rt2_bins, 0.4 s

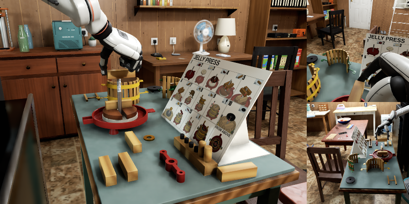R 547 -87 237, 8 53 -85, 99 -13 1, 68, tips 21 4 177, 21 124 178, 9 64 89, -14 60 80, -31 60 72. Base. Camera 225 -959 414, 44 84 -31, 89 -46 0

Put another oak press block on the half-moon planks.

0 126 124 64 128 128 131 155 128 128 128 128 128 128 128 128 128 128 128 128 128 128 128 128 128 128
